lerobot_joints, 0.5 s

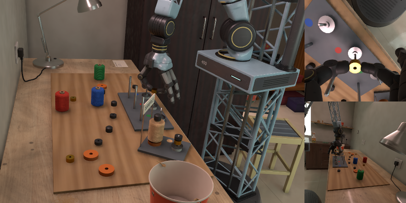R joints 29 21 25 143 -25 19 -101, 447 -37 100, 0 1 -100, -50 87 1, 20, tips 0 -23 158, 30 96 176, 0 20 160, -30 97 176. Torso joints 526. Camera 1171 1009 623, -52 -75 -41, -85 52 11
{"j1.pos": 29.0, "j2.pos": 21.3, "j3.pos": 25.3, "j4.pos": 142.8, "j5.pos": -25.3, "j6.pos": 19.5, "j7.pos": -101.0, "grip.pos": 13, "thumb_x.pos": 0.0, "thumb_y.pos": -23.0, "thumb_z.pos": 157.9, "index_x.pos": 30.3, "index_y.pos": 95.6, "index_z.pos": 176.3, "middle_x.pos": 0.0, "middle_y.pos": 20.0, "middle_z.pos": 159.7, "ring_x.pos": -30.3, "ring_y.pos": 97.1, "ring_z.pos": 175.8, "t1.pos": 526.4}

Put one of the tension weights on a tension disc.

{"j1.pos": 26.3, "j2.pos": 22.7, "j3.pos": 22.7, "j4.pos": 143.0, "j5.pos": -27.7, "j6.pos": 17.6, "j7.pos": -98.4, "grip.pos": 3, "thumb_x.pos": 0.0, "thumb_y.pos": -20.1, "thumb_z.pos": 156.6, "index_x.pos": 30.3, "index_y.pos": 96.1, "index_z.pos": 175.7, "middle_x.pos": 0.0, "middle_y.pos": 14.8, "middle_z.pos": 157.6, "ring_x.pos": -30.3, "ring_y.pos": 97.5, "ring_z.pos": 175.5, "t1.pos": 526.4}
